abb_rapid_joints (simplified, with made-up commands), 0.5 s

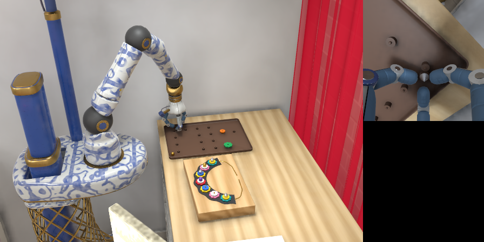R joints -23 30 18 118 -16 34 -48, 377 251 858, 1 1 -100, -18 98 1, 20, tips 0 -18 132, 15 9 133, -15 9 133. Torso joints 522. Base. Camera 245 -1366 1871, 8 85 -52, 99 -12 -4
MoveAbsJ [-22.7,30.0,18.4,118.0,-16.2,33.7,-48.1], v10, fine, tool0;
g_MoveTo 19.8;
Set_thumb [0.0,-17.8,132.2];
Set_index [15.5,9.1,132.9];
Set_middle [-15.5,8.9,132.7];
Set_torso [521.9];
Set_base [0.0,0.0,0.0];

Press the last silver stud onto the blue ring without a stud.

MoveAbsJ [-23.2,30.9,18.0,118.1,-16.6,32.8,-47.7], v20, fine, tool0;
g_MoveTo 18.8;
Set_thumb [0.0,-16.3,132.7];
Set_index [13.9,8.2,132.8];
Set_middle [-14.0,8.4,132.7];
Set_base [0.1,-0.1,0.0];
